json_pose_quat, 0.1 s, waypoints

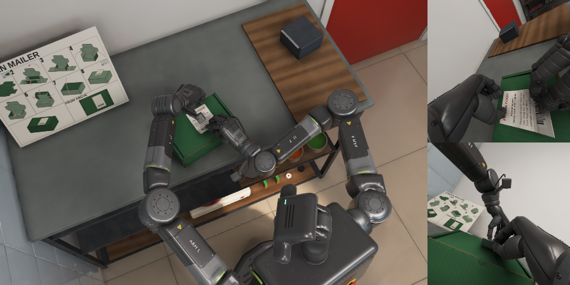R 566 -19 971, 80 27 -54, 57 -4 82, 0, tips 15 40 124, 21 52 126, 4 53 125, -13 51 121, -27 49 109. L 665 -27 957, 4 -10 -99, -47 88 -10, 28, tips 13 -26 124, 21 -69 125, 4 -69 126, -12 -70 121, -28 -72 109. Base. Camera 30 275 2191, 36 -20 -91, -56 -83 -4
{"right": {"position": [0.566, -0.019, 0.971], "rotation": [0.235, 0.589, 0.650, 0.419], "gripper": 0.000, "thumb": [0.015, 0.040, 0.124], "index": [0.021, 0.052, 0.126], "middle": [0.004, 0.053, 0.125], "ring": [-0.013, 0.051, 0.121], "little": [-0.027, 0.049, 0.109]}, "left": {"position": [0.665, -0.027, 0.957], "rotation": [0.006, -0.245, 0.968, -0.051], "gripper": 0.028, "thumb": [0.013, -0.026, 0.124], "index": [0.021, -0.069, 0.125], "middle": [0.004, -0.069, 0.126], "ring": [-0.012, -0.070, 0.121], "little": [-0.028, -0.072, 0.109]}, "base": [0.000, 0.000, 0.000]}

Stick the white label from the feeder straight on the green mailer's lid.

{"right": {"position": [0.566, -0.019, 0.973], "thumb": [0.015, 0.038, 0.124], "index": [0.021, 0.057, 0.127], "middle": [0.004, 0.056, 0.125], "ring": [-0.013, 0.054, 0.121], "little": [-0.027, 0.052, 0.109]}, "left": {"position": [0.651, -0.028, 0.953], "rotation": [0.005, -0.244, 0.968, -0.051], "gripper": 0.030, "thumb": [0.016, -0.024, 0.126], "index": [0.021, -0.069, 0.126], "middle": [0.004, -0.069, 0.125], "ring": [-0.012, -0.071, 0.121]}, "base": [0.000, 0.000, -0.001]}
